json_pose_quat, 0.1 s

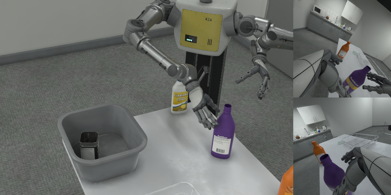R 712 232 198, -4 76 -65, 100 5 0, 97, tips 9 -5 134, 25 108 136, 7 108 135, -11 108 132. L 528 330 261, 74 -47 -49, -49 -87 9, 104, tips 9 10 133, 25 -112 135, 6 -113 135, -11 -113 131. Camera 2106 429 1200, -78 -29 -55, -35 93 2
{"right": {"position": [0.712, 0.232, 0.198], "rotation": [0.303, -0.627, -0.658, -0.286], "gripper": 0.097, "thumb": [0.009, -0.005, 0.134], "index": [0.025, 0.108, 0.136], "middle": [0.007, 0.108, 0.135], "ring": [-0.011, 0.108, 0.132]}, "left": {"position": [0.528, 0.330, 0.261], "rotation": [0.166, 0.840, -0.195, 0.478], "gripper": 0.104, "thumb": [0.009, 0.010, 0.133], "index": [0.025, -0.112, 0.135], "middle": [0.006, -0.113, 0.135], "ring": [-0.011, -0.113, 0.131]}}

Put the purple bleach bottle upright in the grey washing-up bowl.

{"right": {"position": [0.711, 0.263, 0.166], "rotation": [0.298, -0.629, -0.657, -0.288], "gripper": 0.096, "middle": [0.007, 0.107, 0.135], "ring": [-0.011, 0.107, 0.132]}, "left": {"rotation": [0.166, 0.840, -0.196, 0.478]}}
